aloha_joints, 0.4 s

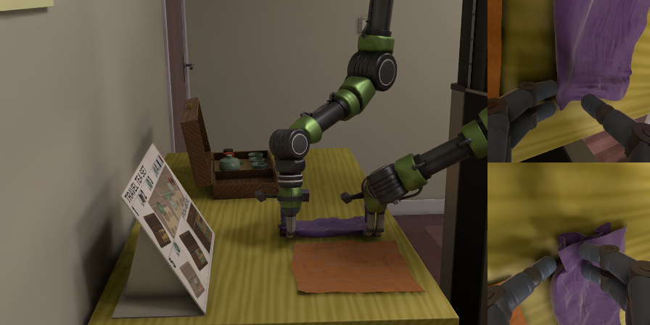R joints -25 3 70 10 -65 128, 405 -105 29, -13 -45 -88, -25 -85 47, 23, tips 0 -21 145, 12 18 146, -12 19 147. L joints -32 -17 75 78 -66 65, 207 -47 28, -13 -45 -88, -24 -85 47, 23, tips 0 21 145, 12 -19 146, -12 -20 146. Torso joints 829. Base. Camera 907 1259 619, -26 -92 -27, -96 28 -3
[-0.558, -0.290, 1.317, 1.365, -1.146, 1.126, 0.19, 0.000, 0.021, 0.145, 0.012, -0.019, 0.146, -0.012, -0.020, 0.146, -0.436, 0.046, 1.219, 0.174, -1.132, 2.225, 0.18, 0.000, -0.021, 0.145, 0.012, 0.018, 0.146, -0.012, 0.019, 0.147, 0.829, 0.000, 0.000, 0.000]

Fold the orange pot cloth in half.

[-0.555, -0.304, 1.359, 1.332, -1.148, 1.166, 0.23, 0.000, 0.024, 0.146, 0.012, -0.023, 0.146, -0.012, -0.022, 0.147, -0.433, 0.039, 1.246, 0.192, -1.144, 2.219, 0.23, 0.000, -0.024, 0.145, 0.012, 0.022, 0.146, -0.012, 0.024, 0.146, 0.829, 0.000, 0.000, 0.000]
